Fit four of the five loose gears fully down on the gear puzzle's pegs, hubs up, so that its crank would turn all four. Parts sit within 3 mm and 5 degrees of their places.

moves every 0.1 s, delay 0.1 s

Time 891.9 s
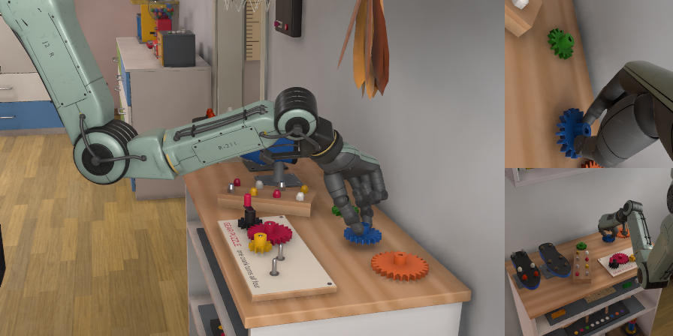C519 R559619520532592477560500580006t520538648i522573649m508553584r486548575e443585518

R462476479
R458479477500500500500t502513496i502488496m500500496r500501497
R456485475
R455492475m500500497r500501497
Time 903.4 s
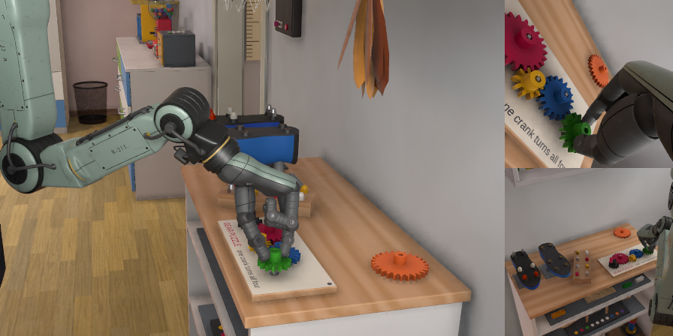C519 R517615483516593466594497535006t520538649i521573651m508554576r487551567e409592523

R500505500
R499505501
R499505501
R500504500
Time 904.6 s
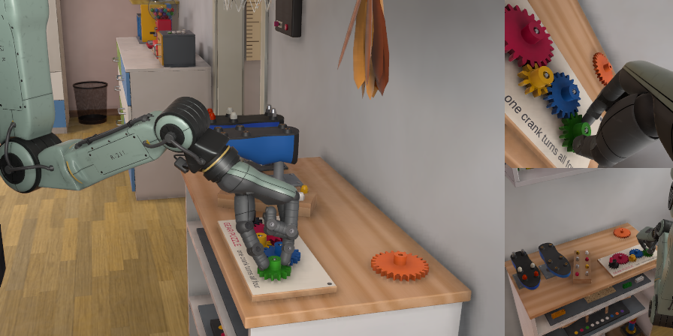C519 R517619483516593466594497535009t520537649i521575651m508554576r487551567e407592524

R500498500t501499500i500501500
R500497500t500495500i499505499m500500501r500500501
R500496500t500491500i499509499m500501504r500498506
R500495500t499490500i498510499m500500506
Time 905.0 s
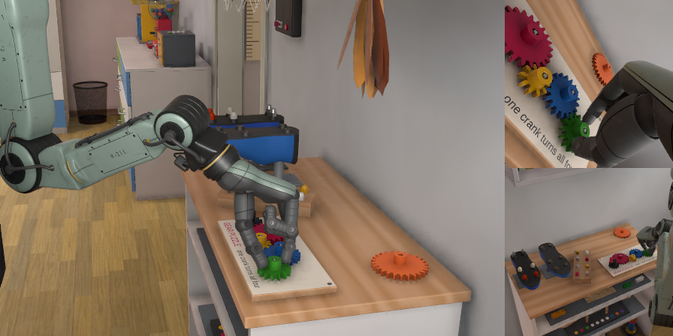C519 R517618483516593466594497535013t521534649i521578650m508554577r487551568e408592524

R500494500i499507500m500499509r500499506
R500489500r500499506
R500483500m500500503r500499506
R498474501m500500503
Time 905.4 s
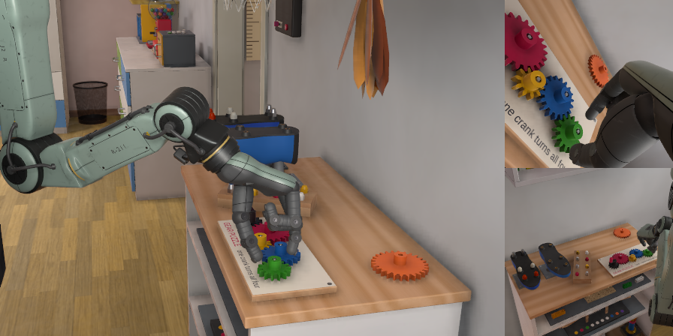C519 R517614483516593466594497535025t520525649i520587650m508553586r487549577e409592523

R493468503
R485468506
R478471509m500500502
R473475510
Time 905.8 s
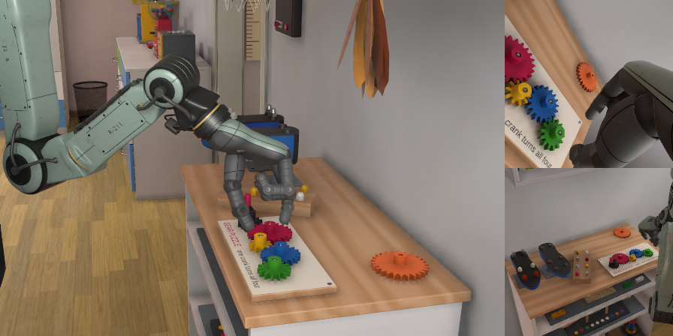C519 R512600485516592466594496535026t520525649i520587650m508553588r487548579e411592522

R473479510
R478484508
R485490506
R493495503
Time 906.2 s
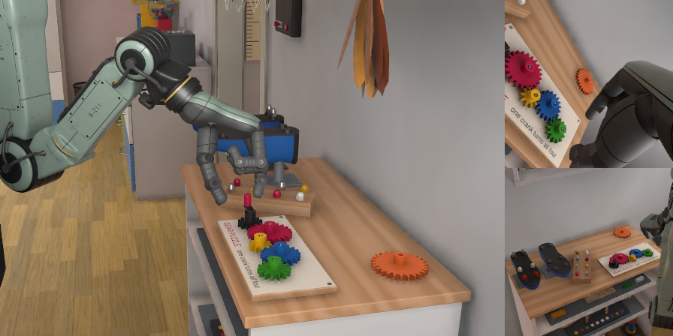C519 R501592489517592466594496535026t520525649i520587650m508552590r487548579e406592524

hold
hold
hold
hold
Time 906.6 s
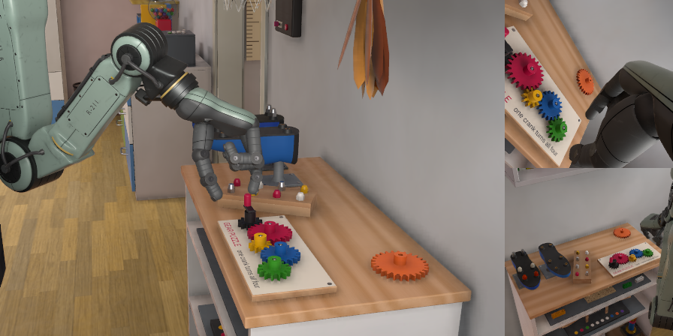C519 R500591489516593466594497535026t520525649i520587650m508552590r487548579e406592525

hold
hold
hold
hold
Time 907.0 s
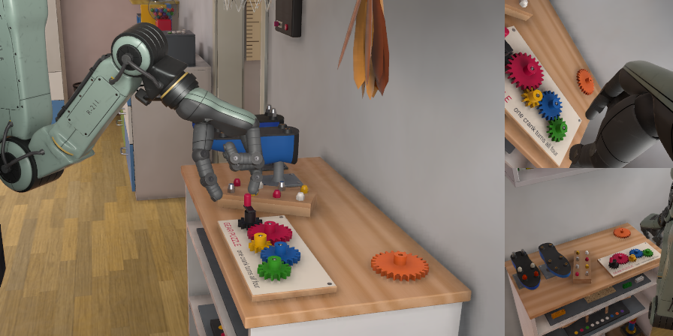C519 R500591489516593466594497535026t520525649i520587650m508552590r487548579e406592525

hold
hold
hold
hold
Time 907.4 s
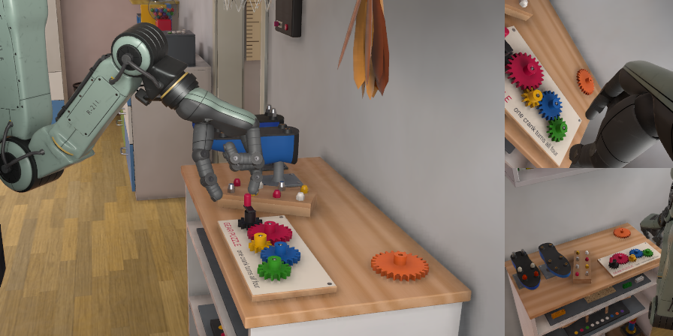C519 R500591489516593466594497535026t520525649i520587650m508552590r487548579e406592525

done
